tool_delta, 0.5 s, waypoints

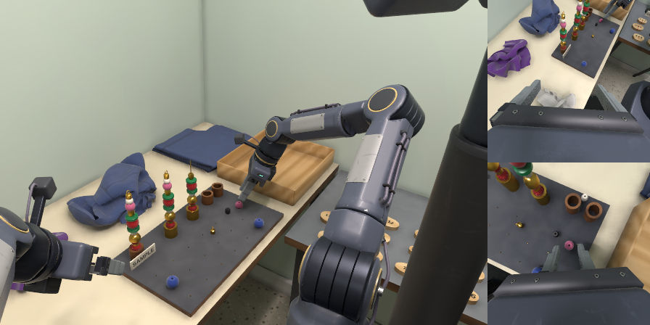R 19 638 918, -42 90 3, 7 0 100, 35. L -244 461 452, 9 76 65, 99 0 -14, 110. Camera 1489, 2 51 86, 100 -3 0

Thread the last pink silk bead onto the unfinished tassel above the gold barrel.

R497499539500500500482 L500500500
